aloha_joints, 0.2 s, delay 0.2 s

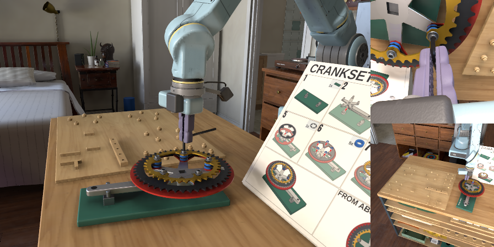R joints -16 44 -3 95 -9 46 -18, 596 134 941, 2 0 -100, 31 -95 1, 4. Torso joints 581. Base. Camera 822 714 1156, -34 -89 -29, -93 35 1
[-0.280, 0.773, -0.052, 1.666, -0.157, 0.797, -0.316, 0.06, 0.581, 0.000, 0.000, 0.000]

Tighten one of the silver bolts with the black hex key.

[-0.439, 0.799, -0.280, 1.650, 0.061, 0.842, 0.319, 0.00, 0.581, 0.000, 0.000, 0.000]
